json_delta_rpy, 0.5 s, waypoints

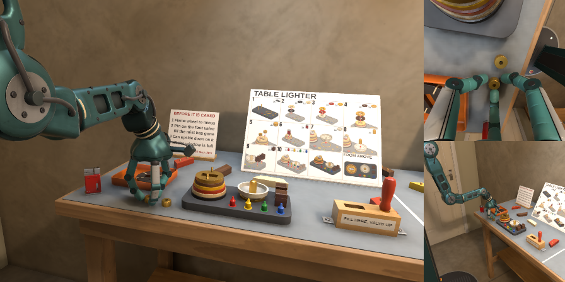R 463 50 17, -6 1 -100, -98 21 6, 28, tips 0 -22 152, 20 11 153, -19 11 153. Base. Camera -19 -307 300, 90 37 -24, 39 -92 4

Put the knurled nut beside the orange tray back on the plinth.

{"arm": {"position": {"x": -0.1, "y": 0.1, "z": 0.0}, "grip": 0.03, "thumb": {"thumb_x": 0.0, "thumb_y": 8.3, "thumb_z": -1.8}, "index": {"index_x": -9.9, "index_y": -6.0, "index_z": -3.3}, "middle": {"middle_x": 9.5, "middle_y": -5.8, "middle_z": -3.1}}}
